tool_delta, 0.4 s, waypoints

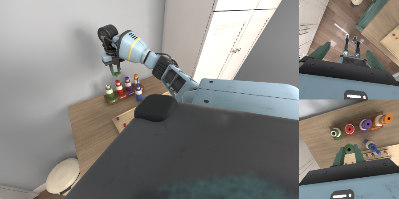R -206 305 586, -7 99 11, 81 -1 58, 29. L -318 146 -53, 0 100 0, 50 0 87, 110. Base. Head -60 42. Camera 1421, 0 67 74, 100 0 0

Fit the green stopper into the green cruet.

R543444529500501500471 L500500501500500500500 B500500500
